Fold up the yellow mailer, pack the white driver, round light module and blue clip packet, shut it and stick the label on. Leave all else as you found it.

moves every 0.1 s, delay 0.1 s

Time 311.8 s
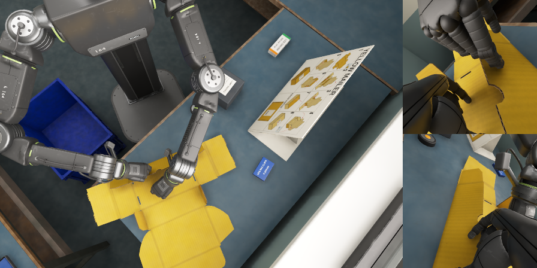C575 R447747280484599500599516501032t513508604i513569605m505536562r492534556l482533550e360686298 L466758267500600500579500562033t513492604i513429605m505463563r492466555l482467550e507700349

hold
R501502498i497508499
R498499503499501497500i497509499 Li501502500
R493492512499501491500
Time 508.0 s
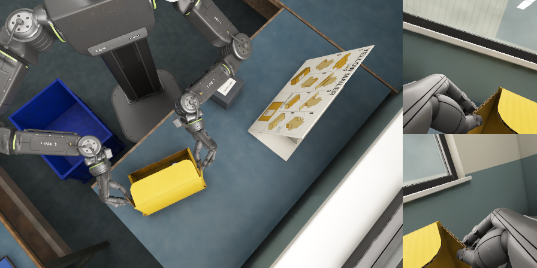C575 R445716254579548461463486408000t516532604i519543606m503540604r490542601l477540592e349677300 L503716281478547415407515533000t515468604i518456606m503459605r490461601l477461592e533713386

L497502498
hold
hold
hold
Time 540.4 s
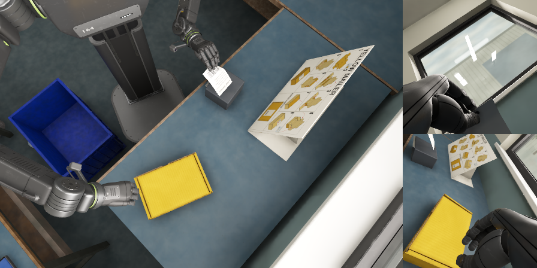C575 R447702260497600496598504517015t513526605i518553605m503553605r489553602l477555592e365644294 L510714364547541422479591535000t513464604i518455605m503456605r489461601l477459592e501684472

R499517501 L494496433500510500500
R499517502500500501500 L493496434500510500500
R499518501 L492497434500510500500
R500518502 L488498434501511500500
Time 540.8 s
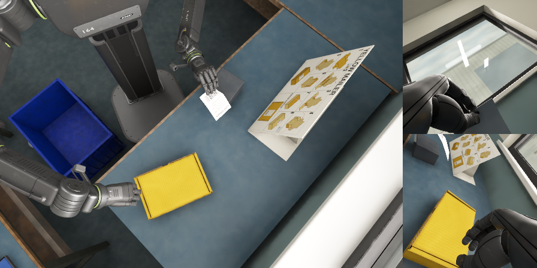C575 R447708260497600496598504517015t513526605i518553605m503553605r489553602l477555592e365647294 L508713341539540417483592536000t513464604i518455605m503456605r489461601l477459592e500699458

R500518501e506506499 L484499435501511500500
R500517501 L476500437501511500500
R499518501 L471502440500510500500e487524445
R499518502 L466503442500510500500
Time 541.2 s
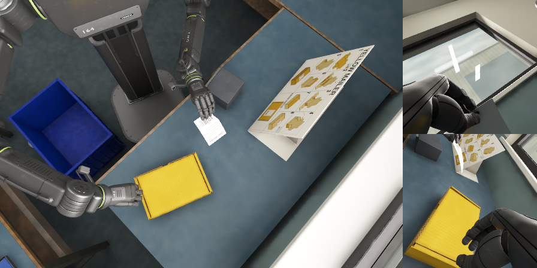C575 R447714260496600496598505518015t513526605i518553605m503553605r489553602l477555592e367650294 L503713319529541413487591539000t513464604i518455605m503456606r489461601l477459592e499710440

R500518502 L463504444500510500500
R500517501 L461505445500510500500
R500517501 L460505446501510501500
R500511501500500500500 L460505446501510501500
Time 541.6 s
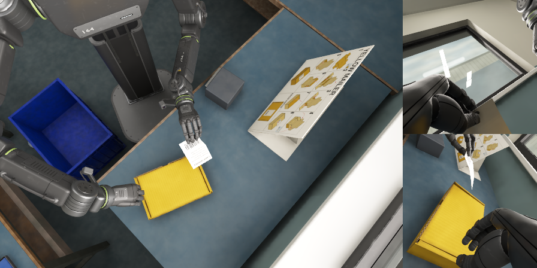C575 R447721260496600496598505518015t513526605i518553605m503553605r489553602l477555592e368653294 L491715299520540411492592539000t513464604i518455605m503456606r489461601l477459592e494715421

R500506502 L460505446501510500500
L461505445500510500500e495495440
L463505448500510500500t501490496m500505497
L474503464
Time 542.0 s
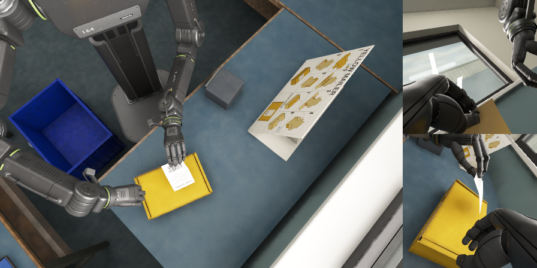C575 R447724260496600496598505518015t513526605i518553605m503553605r489553602l477555592e368655295 L477717280510540409496592540000t513464604i518455605m503456606r489461601l477459592e492716402

L486501482501504500500
hold
hold
hold
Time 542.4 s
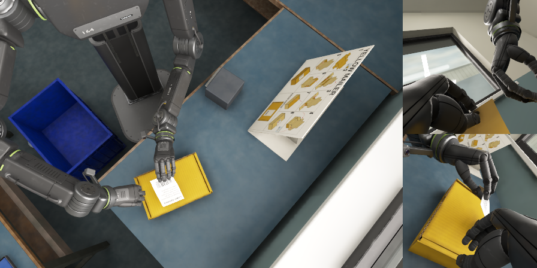C575 R447724260496600496598505518015t513526605i518553605m503553605r489553602l477555592e368655295 L470718271505541409498591541000t513464604i518455605m503457605r489461601l477459592e491714392

hold
hold
hold
R501499502
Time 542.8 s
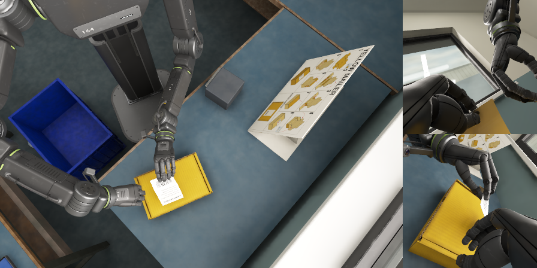C575 R447724260496600496598505518015t513526605i518553605m503553605r489553602l477555592e368655295 L470718271504541409498591541000t513464604i518455605m503457605r489461601l477459592e491714392

hold
hold
hold
hold
R515496486 L500512502
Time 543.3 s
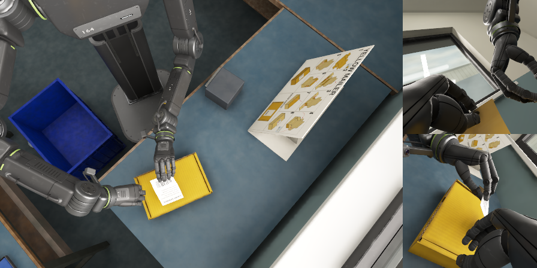C575 R447724260496600496598505518015t513526605i518553605m503553605r489553602l477555592e369655295 L470718271504541409498591541000t513464604i518455605m503457605r489461601l477459592e491714392

R529494473500501500500 L500525503
R541493474 L499531506
R544495486 L499529508
R544498501e545502503 L497523510
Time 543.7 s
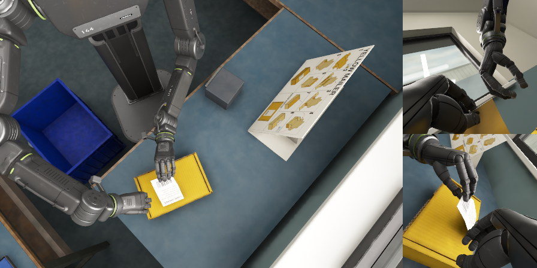C575 R454722253496600497598505517015t513526605i518553605m503553605r489553602l477555592e379656294 L470724272505541409498591541000t513464604i518455605m503457605r489461601l477459592e493713390

R542502511e539502505 L496519510
R536508514e534505506 L497514508
R528514514e528510507 L498510506
R518521511e521513507
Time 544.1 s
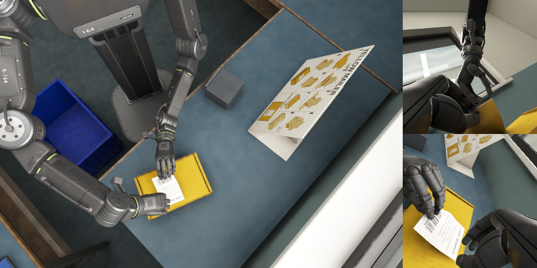C575 R468723254496600497598505517015t513526605i518553605m503553605r489553602l477555592e393657295 L469731274504541409498591541000t513464604i518455605m503457605r489461601l477459592e494713391

R509525508 L499502502
R503526506
R499525503 L499499501
R499521502
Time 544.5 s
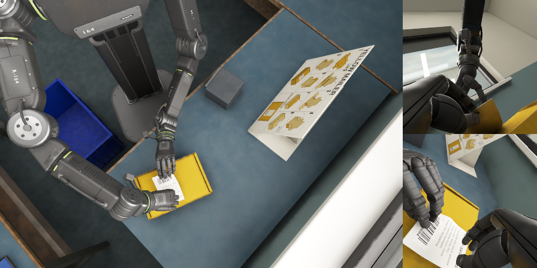C575 R473731257496600497598505517015t513526605i518553605m503553605r489553602l477555592e398662297 L469733275504541409498591541000t513464604i518455605m503457605r489461601l477459592e494713391

R499517502
R500512502
R500509502
R499506501
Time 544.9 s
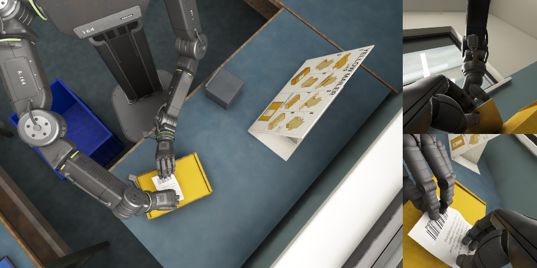C575 R473738257496600497598505517015t513526605i518553605m503553605r489553602l477555592e401666299 L469733275504541409498591541000t513464604i518455605m503457605r489461601l477459592e494713391

R499504502
R499503502500500500500
hold
hold
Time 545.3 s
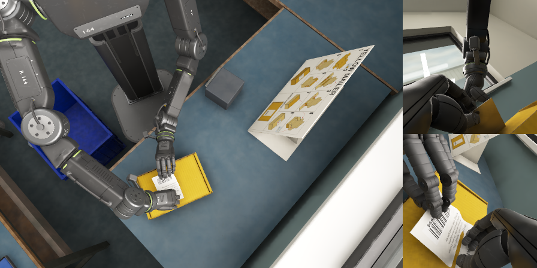C575 R473739257496600496599504517014t513526605i518552605m503552605r489553602l477555592e402667300 L469733275504541409498591541000t513464604i518455605m503457605r489461601l477459592e494713391

hold
Ri500502501
Rm500502501 Lt500492497i499506497m501504498
Ri499503501 Lt500497499i500502499m500501499
L500498501t500501500i500499500m500499500l500499500
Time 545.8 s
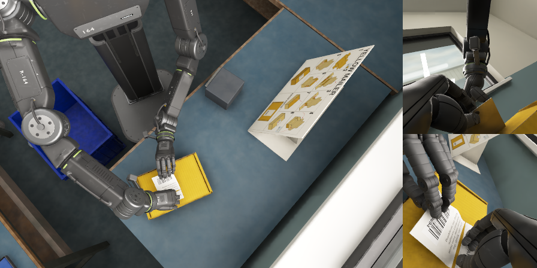C575 R473739257496600497599504517013t513526605i518551605m503552605r489553602l477555592e402667300 L469733275504541409498591541000t513464604i517455605m503457605r489461601l477459592e494713391

Lt500501500i500499500m500498500r500498500l500498500
Ri500504501 Lt500502500i500498500m500498500r500497500l500497500
Lt500502500i500497500m500497500r500496500l500497500
Lt500506500i500494500m500493500r500492500l500493500
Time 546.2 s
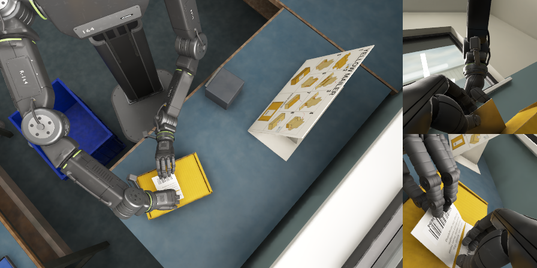C575 R473739257496600497599504517014t513526605i517551605m503552605r489553602l477555592e402667300 L469732275504541409498591541000t513467604i518453605m503455605r489459601l477457592e494713391

R499503501i500504501 Lt500512499i500490500m500489500r500485501l500485500
Lt499513499i500492500l500487500
L500500500t499512499r500491501
Ri500505501 Lt498508500
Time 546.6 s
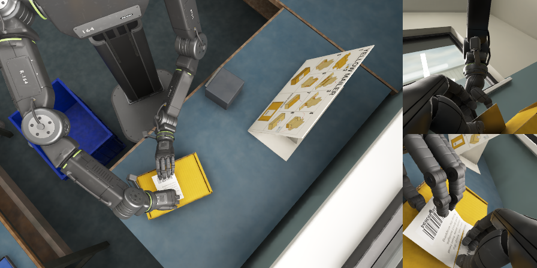C575 R473739257496600497599504517014t513526605i517552605m504553605r489553602l477555592e402667300 L469732275504541409498591541021t514478604i518444605m503445605r489445602l477443592e494713391

Ll500499500
Lt497502500r500499500
Rm499502500 Lt497500500
L500499501t497498500
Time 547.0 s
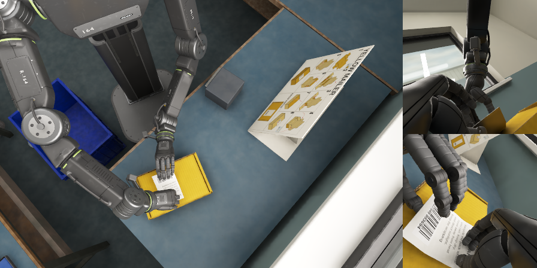C575 R473739257497600497599504517014t513526605i517552605m504553605r489553602l477555592e403667300 L469732275504541409498591541028t513484604i518443605m503444605r489443602l477441592e494713390

L500498501t498498501
Ri501505501m500501501 L500498502t499497501
L499498505t499497501
L497498509t500497500
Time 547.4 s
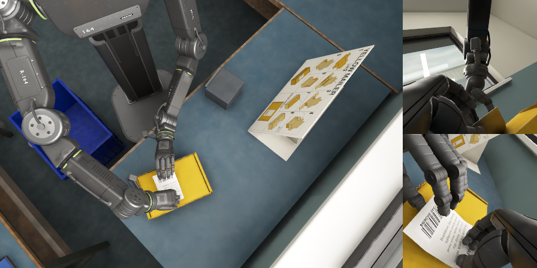C575 R473739257496600497599504517015t513526605i518553605m503554605r489553602l477555592e403667300 L469732275504541409498591541025t511481605i518443605m503444605r489443602l477441592e494714391

Rm500500501 L494497515t500497500
Ri500505502 L491495521t501497500
L489491525
L489487525e494505527
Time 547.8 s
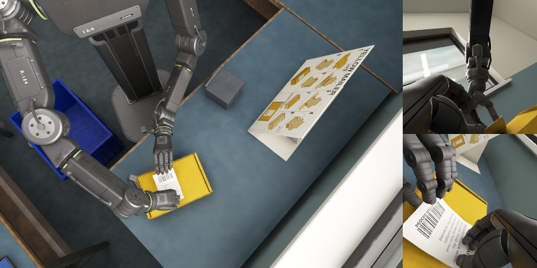C575 R473739257497600497599504517015t513526605i518553605m503553605r489553602l477555592e402667300 L467731280504541409498591541022t511478605i518443605m503444605r489443602l477441592e493715395

L492488518e495503520
Le496501510
hold
Rm501499500
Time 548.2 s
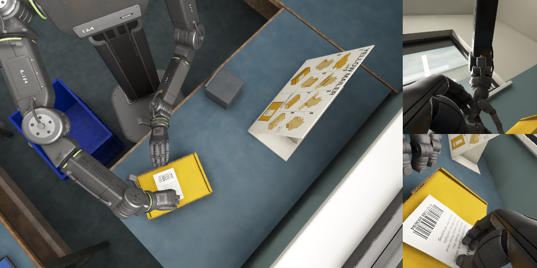C575 R473739257497600497599504517015t513526605i518553606m503553606r489553602l477555592e403667300 L464728286505541409498591541022t512478605i518443605m503444605r489443602l477441592e492716403

hold
Ri500505501
R498500503 L505493506
R497493505 L513482517500501500500
R495490512 L526473525
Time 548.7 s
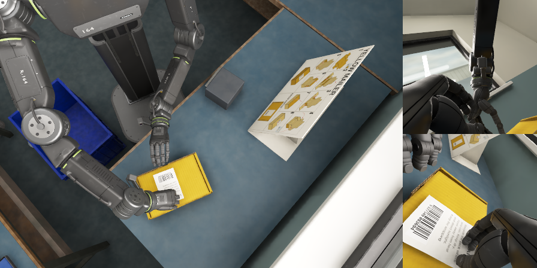C575 R473739257496600497599504517015t513526605i517553606m504553606r489553602l477555592e403667300 L465727287504541409498591541022t512478605i518443605m503444605r489443602l477441592e492716403

R491490521i500502500 L539472528e523496535
R489496526i500497499 L548474527e529492532
R490504522i500496499 L553476525e533489529
R494510514m499500500 L544480520
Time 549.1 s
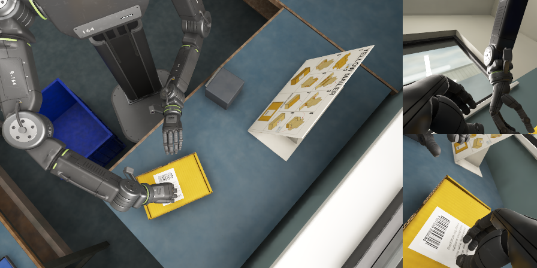C575 R470737263496600496598505517016t513526605i518555606m504553606r489553602l477555592e393664297 L478718295503541409498591541022t512478605i518443605m503444605r489443602l477441592e498715414

R497512506 L528488512
R500509503
hold
R497501503m500501500 L499499500
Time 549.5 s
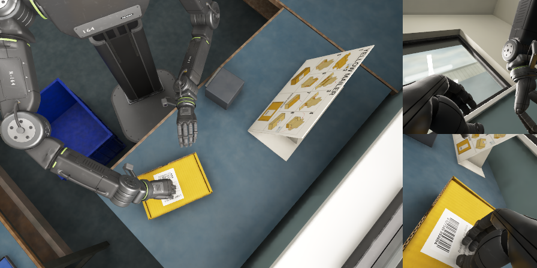C575 R470739265496600496599504517014t513526605i518552605m503551605r489553602l477555592e391665297 L488714299503541409498591541022t512478605i518443605m503444605r489443602l477441592e506712420

R496493506e495491496
R493489513
R490489522
R489496525
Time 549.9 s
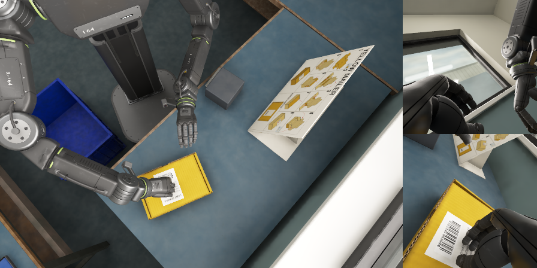C575 R468737267496600496599505517015t513525605i518553605m503552605r489553602l477555592e389663296 L488714299504541409498591541022t512478605i518443605m503444605r489443602l477441592e506712420

R490505522
R494510513
R498512507
R499510503
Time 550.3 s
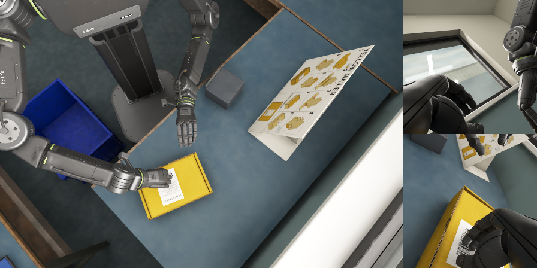C575 R466739274496600496599505517015t513525605i518553605m503553605r489553602l477555592e384661295 L487714299504541409498591541022t512478605i518443605m503444605r489443602l477441592e506712420

hold
hold
R498505501
hold
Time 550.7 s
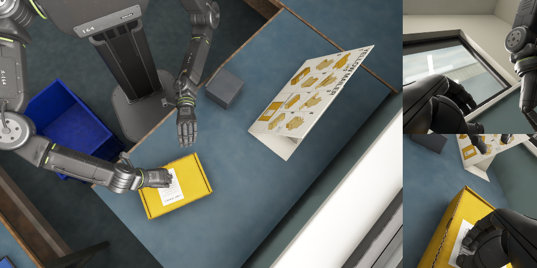C575 R466740274497600497599504517014t513525605i517551605m503552605r489553602l477555592e384662295 L487714299504541409498591541022t512478605i518443605m503444605r489443602l477441592e506712420

Ri500503501
Rm501501501
Rm501502501
R498503501t500498499i501506501m501505501r500503500l500502500 Lt501503499i500498500m500497500r500498500l500497500
R498493501t500492500i501513501m500512501r500508500l500508500 L501496502t501508499i500492500m500492500r500492500l500492500
R497480500t500487500i501521501m500519501r501511500l500513500 L502493504t501514499i500487500m500487500r500488500l500488500
R491464497t500483500i500527499m500523499r501513501l499517500e486475494 L503490507t500517500i500484500m500484500r500484500l500485499
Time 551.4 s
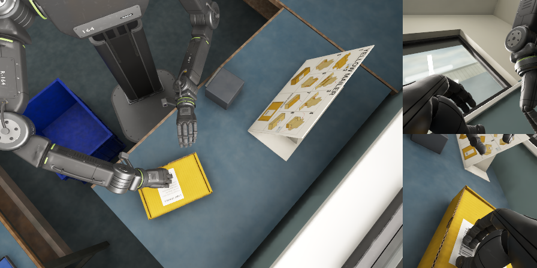C575 R466739274496600497599504517025t513521605i518559605m504559606r489558602l477560592e383662295 L488713299504541409498591541031t513482604i518439605m503439605r489438602l477436592e506712420

R482453494t500484500i500516499m500515499r500514500l500513500e476468494 L503489508i500488500r500488500
R471451493i499505500m499507500r500512500 L503488509m500493500
R462455492m499501501 L503489508l500498500
R454464491m500499500l500502499 L503489507
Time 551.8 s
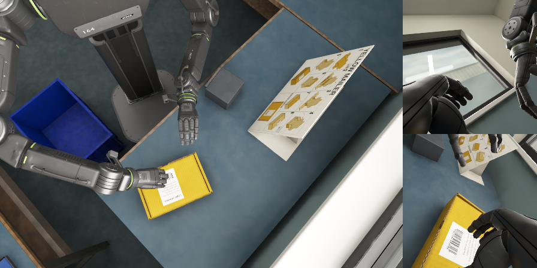C575 R459724272496600496599504517060t513504605i518578605m503577605r490574602l477575592e376653293 L489710302503541409498591541059t512497604i518425605m503425605r489425602l477424591e505712423

R448472491m500499500 L503490507
R445478492e452488511 L503489507
R443481493e454489513 L503489507
R442482494 L502492505
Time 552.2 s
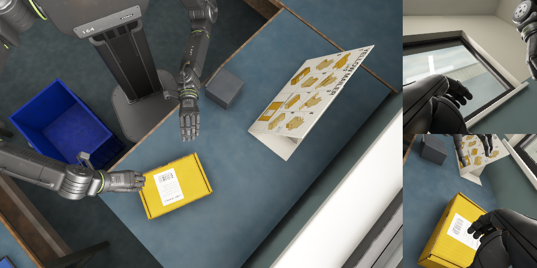C575 R442715269496600496599504517060t513503605i517576606m503576605r490576602l477574592e361648296 L490706304503541409498591541060t512497604i518424605m503425605r489424602l477424591e504712426

R445483494
R460488496
hold
hold
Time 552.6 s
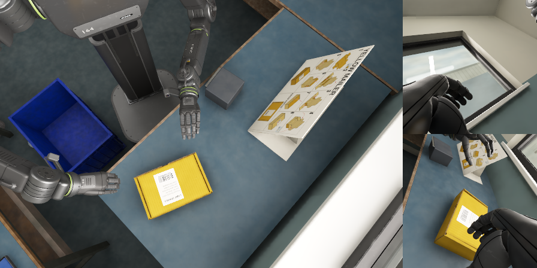C575 R426710267497600496599504517060t513503605i517576606m503576605r490576602l477574592e346645301 L490705304504541409498591541060t512497604i518424605m503425605r489424602l477424591e504712427

hold
hold
hold
hold
hold
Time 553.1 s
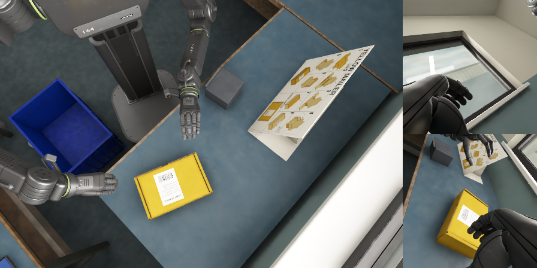C575 R425710267496600497598504517060t513503605i517576606m503576605r490576602l477574592e345645302 L490705304504541409498591541060t512497604i518424605m503425605r489424602l477424591e504712427

R500499501 L500499502
hold
hold
hold
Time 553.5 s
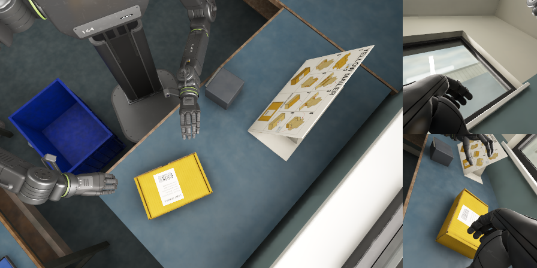C575 R425710267496600497598505517060t513503605i517576606m503576605r490576602l477574592e345645302 L490705304504541409498591541060t512497604i518424605m503425605r489424602l477424591e504712427

hold
hold
hold
hold
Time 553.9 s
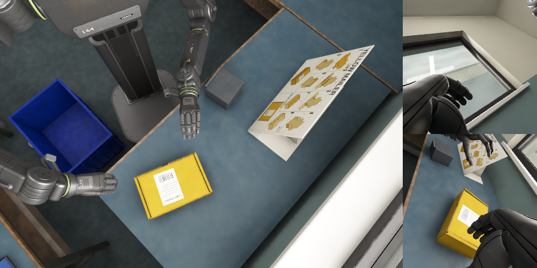C575 R425710267496600497598504517060t513503605i517576606m503576605r490576602l477574592e345645302 L490705304504541409498591541060t512497604i518424605m503425605r489424602l477424591e503712427

done
